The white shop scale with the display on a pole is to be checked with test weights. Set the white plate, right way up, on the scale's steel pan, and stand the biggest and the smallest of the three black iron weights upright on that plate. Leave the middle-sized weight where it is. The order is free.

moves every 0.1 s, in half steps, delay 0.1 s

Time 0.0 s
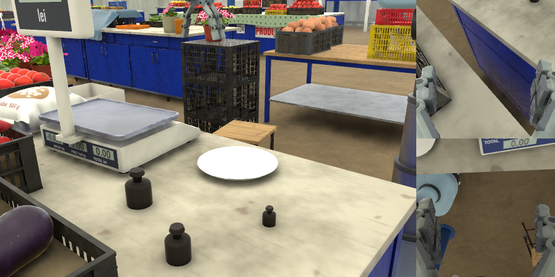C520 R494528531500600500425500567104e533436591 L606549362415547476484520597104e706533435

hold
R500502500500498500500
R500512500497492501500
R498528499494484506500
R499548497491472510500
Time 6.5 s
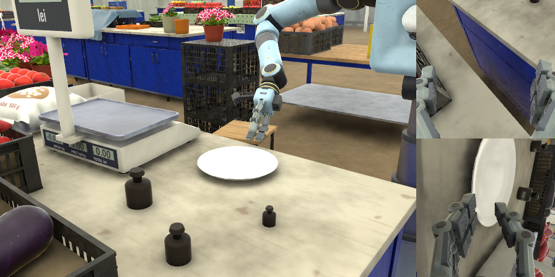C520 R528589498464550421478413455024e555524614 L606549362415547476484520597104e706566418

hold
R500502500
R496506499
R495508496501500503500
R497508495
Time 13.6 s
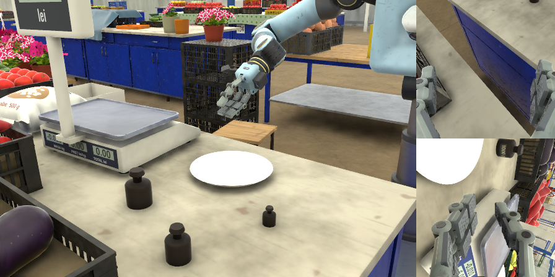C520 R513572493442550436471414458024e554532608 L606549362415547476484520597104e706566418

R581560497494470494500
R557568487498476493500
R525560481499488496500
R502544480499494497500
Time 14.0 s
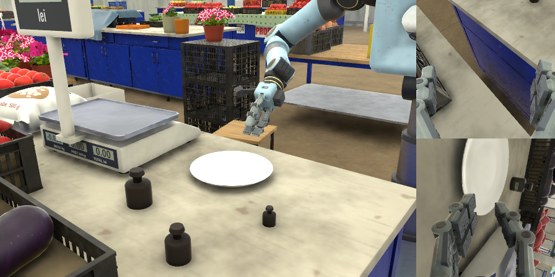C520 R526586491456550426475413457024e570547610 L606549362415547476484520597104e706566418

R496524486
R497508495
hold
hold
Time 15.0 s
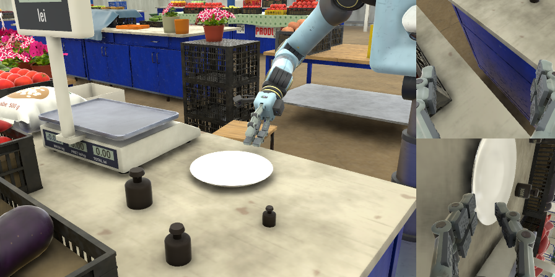C520 R525589489457550425475413456024e574552607 L606550362415547476484520597104e706566418

hold
R501502498
R499506496
R497506495
R497506495
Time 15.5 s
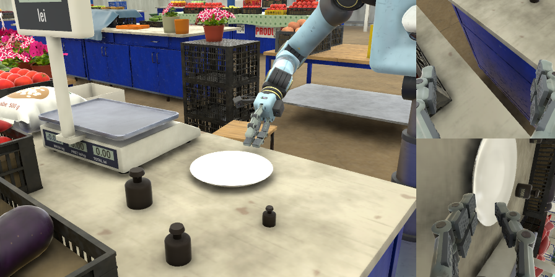C520 R525590488457550425475413456024e576554606 L606550362415547476484520597104e706566418

R499508496
R497508495
R497508497
R497508497
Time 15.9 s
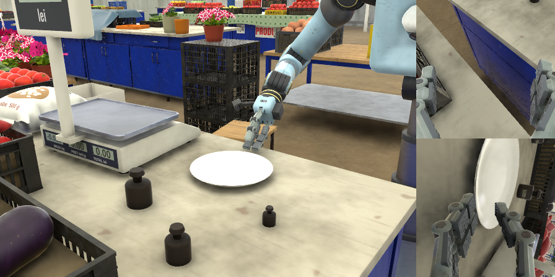C520 R524592487457550425475413457024e578557604 L606549362415547476484520597104e706566418

R497508495
R497508495
R499508496
R499508497
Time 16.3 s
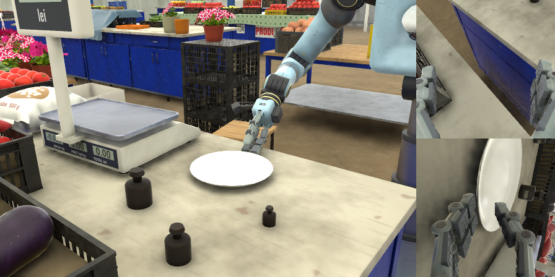C520 R524594486458550425475413456024e580560602 L606549362415547476484520597104e706566418

R499508497
R499510497
R500510500
R499510502
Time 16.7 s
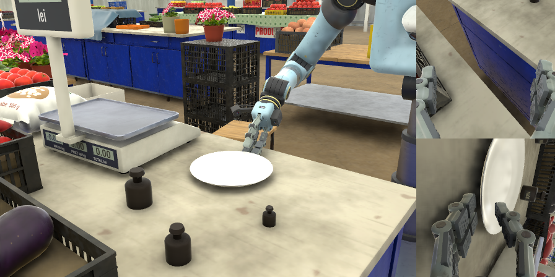C520 R524596485458550425475413457024e582562601 L606549362415547476484520597104e706566418

R499510502
R500500500
R500496500
hold
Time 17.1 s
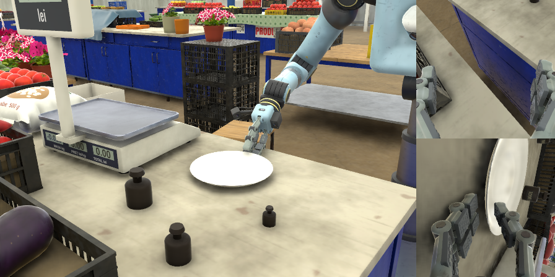C520 R524597485458550425475413457023e582562601 L606550362415547476484520597104e706566418

hold
hold
hold
R495500490
R487500481
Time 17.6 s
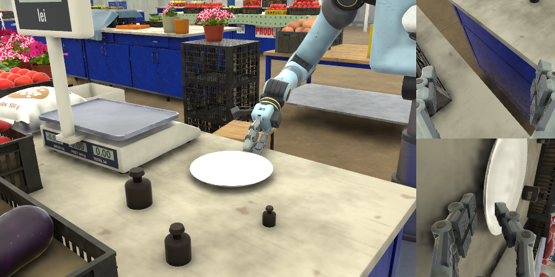C520 R523596485458550425475413457024e583563600 L606549362415547476484520597104e706566418

R487500477
R488500477
R489500482
R490500484499500502476
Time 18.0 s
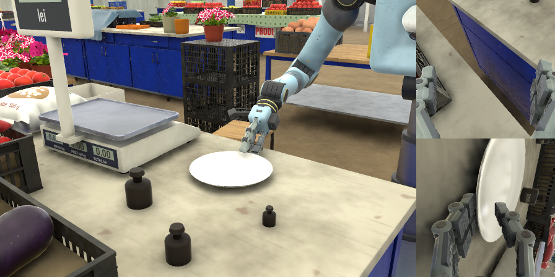C520 R521596480458550425475414456024e583567593 L606549362415547476484520597104e706566418

hold
R499498497
hold
hold
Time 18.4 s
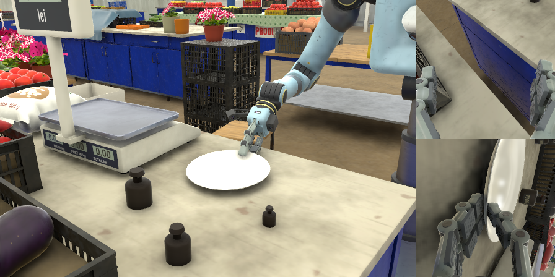C520 R520596479457550424476413457004e584569592 L606549362415547476484520597104e706566418

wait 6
R501498503
R501498503500502500500
hold
hold
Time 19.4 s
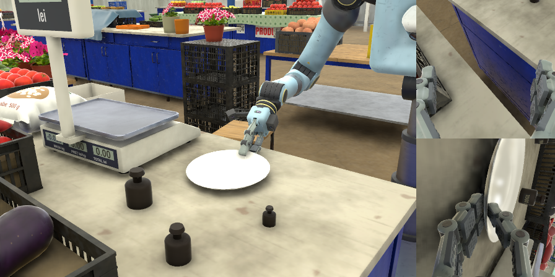C520 R520596479457550425476413457004e584569592 L606549362415547476484520597104e706566418

R497484497
R496466494503500499500
R493454489508500494500
R490450484516500490500
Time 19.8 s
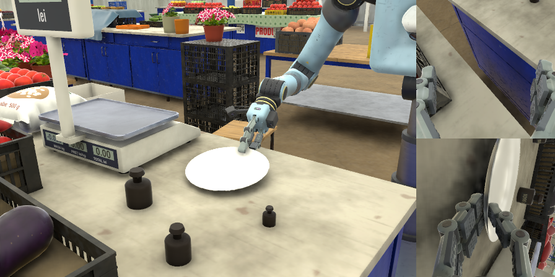C520 R519592478458552426475415455004e579567591 L606549362415547476484520597104e706566418

R488448479523500487500
R488448477526500485500
R487448477526500485500
R487448475523500488500
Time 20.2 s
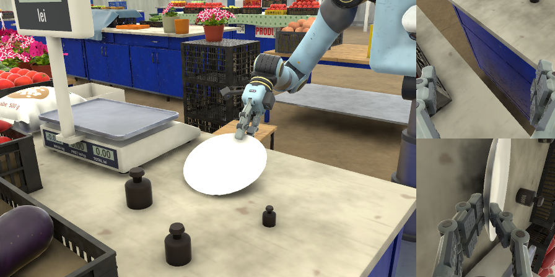C520 R517581474464568436466427441004e567569577 L606550362415547476484520597104e706566418

R490454480515500492500
R492462485508500494500
R497466491
R499466496500500500500
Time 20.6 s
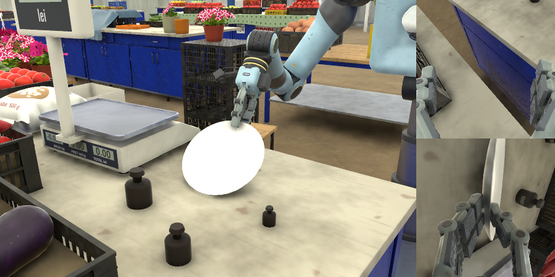C520 R515572470469577444462436433004e561570563 L606550362415547476484520597104e706566418

R501468498
R500472500
R500484500
hold
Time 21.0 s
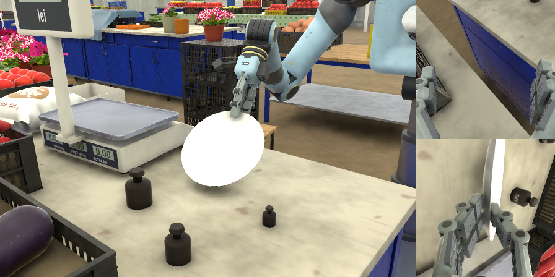C520 R515566470469577445462437433004e558569561 L606550362415547476484520597104e706566418

hold
hold
R502496501497500501500
R502486501
R500470500
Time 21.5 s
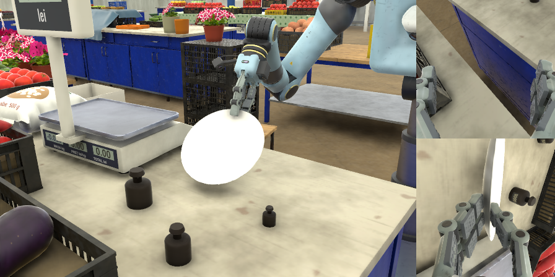C520 R515566470469577444462436433004e558568561 L606550362415547476484520597104e706566418

R500450500
R500428500
R497416503497502503500
R489414507497506501500
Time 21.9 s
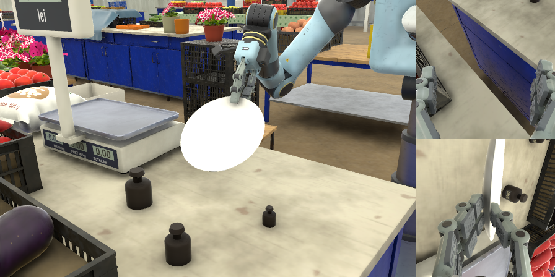C520 R515554470469577444462436433004e550563557 L606550362415547476484520597104e706566418

R472424516497512501500
R449438528497520501500
R433456539497526501500
R426476545499530502500
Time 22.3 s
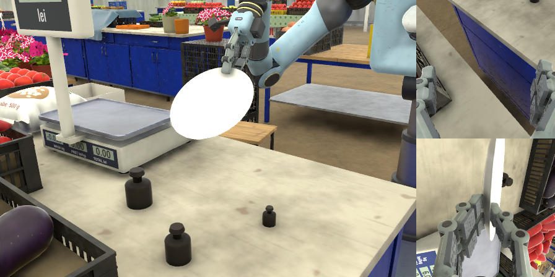C520 R506539475463577448455436438004e540552559 L606550362415547476484520597104e706566418

R424488547499532504500
R424492547499532504500
R421494548497532501500
R421494548497532501500
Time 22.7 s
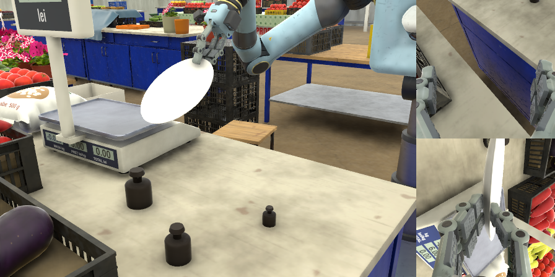C520 R489537485451577459441436450004e536545567 L606550362415547476484520597104e706566418

R423494549499532502500
R423494549499532502500
R423494549499530502500
R423492549499532504500
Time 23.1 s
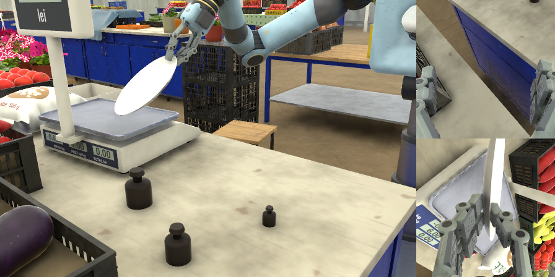C520 R472536495443577471431436466004e533540569 L606550362415547476484520597104e706566418

R423494549501532504500
R426496547501532503500
R433502543499528502500
R444514536499524504500
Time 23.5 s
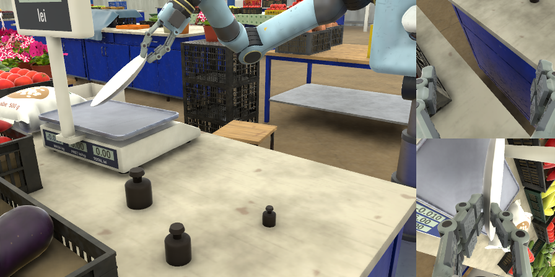C520 R455536506438577486425437483004e531538565 L606550362415547476484520597104e706566418

R462526526501516504500
R484532511501508503500
R497524503
R500510500499500502500
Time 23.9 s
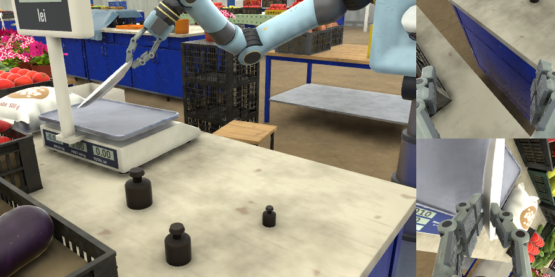C520 R448542510437577492424436491004e532540564 L606550362415547476484520597104e706566418

hold
hold
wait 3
R503496499501500503500
hold
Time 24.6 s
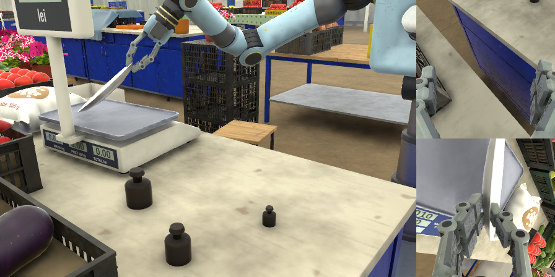C520 R448543510437577492424436491005e532540564 L606550362415547476484520597104e706566418

hold
hold
R504506501
R506516502
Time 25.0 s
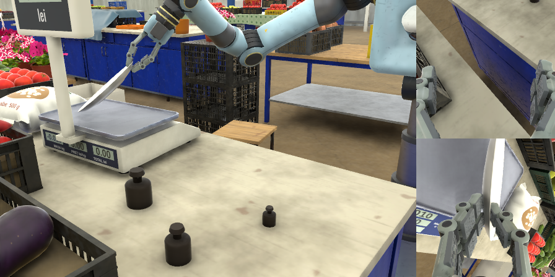C520 R448543510436577492424436490004e532541564 L606550362415547476484520597104e706566418

R508520501499500504500
R510520501498500506500
R516528503499500510500
R522536503498500514500
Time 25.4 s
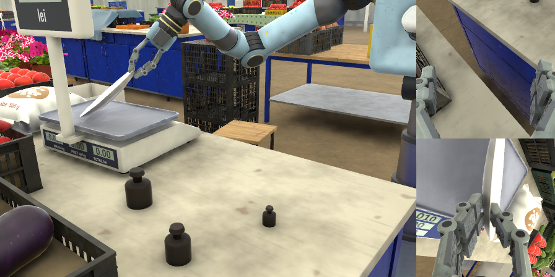C520 R450548510434575492426434491005e535543569 L606550362415547476484520597104e706566418

R527540502498500520500
R524542504496500524500
R522544503496500526500
R520542502496498526500
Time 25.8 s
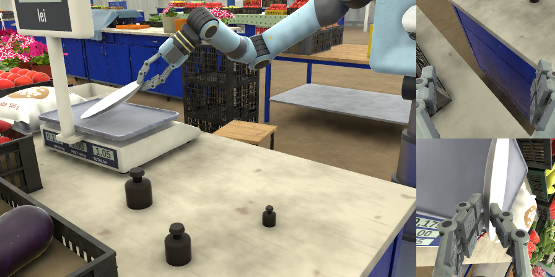C520 R455558511423563491437422493004e543548580 L606550362415547476484520597104e706566418

R515536501497498522500
R506532500499500516500
R498526499499500508500
R492522499
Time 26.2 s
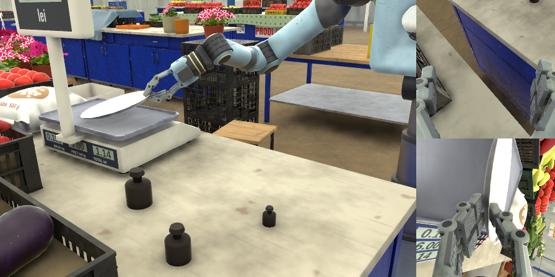C520 R457566511415551490450414494004e549553582 L606549362415547476484520597104e706566418

R487520500
R487518500501500498500
hold
R500500500
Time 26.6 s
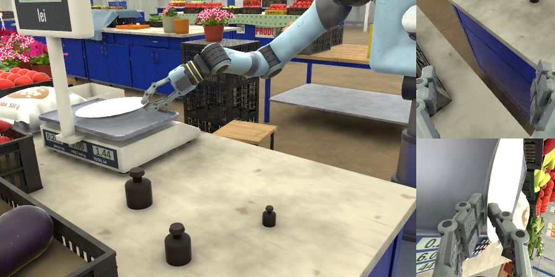C520 R454570511415551489449414493004e550555581 L606550362415547476484520597104e706566418

hold
hold
R500500500500500500511
hold
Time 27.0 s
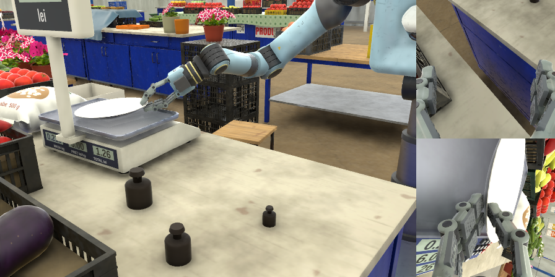C520 R454570511415551490449414493005e550555580 L606550362415547476484520597104e706566418

R502498501
hold
hold
R500498500
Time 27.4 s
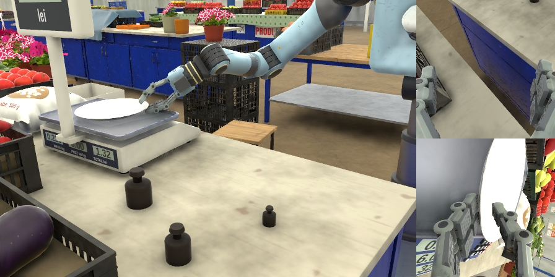C520 R454570511415551490449414493017e550555580 L606550362415547476484520597104e706566418

hold
hold
hold
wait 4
R510498503
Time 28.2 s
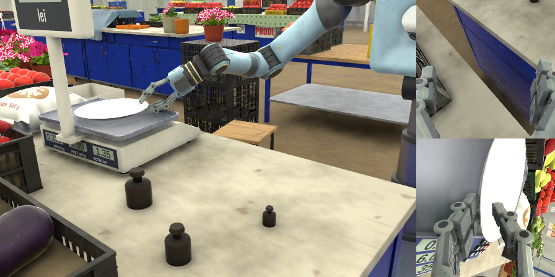C520 R454570511415551489449414493017e550555580 L606549362415547476484520597104e706566418

R520496502
R530488504
R538476506
R546454507
